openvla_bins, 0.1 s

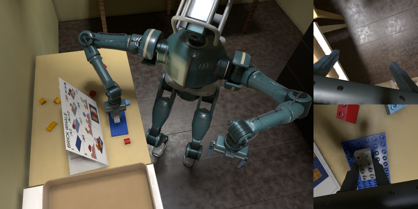R -228 66 1496, -6 60 80, 97 -14 18, 31. L 260 211 1025, -4 59 81, 94 29 -16, 110. Base. Camera 1292, 4 -59 -81

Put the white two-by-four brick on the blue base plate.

128 128 128 128 128 128 0 128 128 128 128 128 128 255 128 128 128
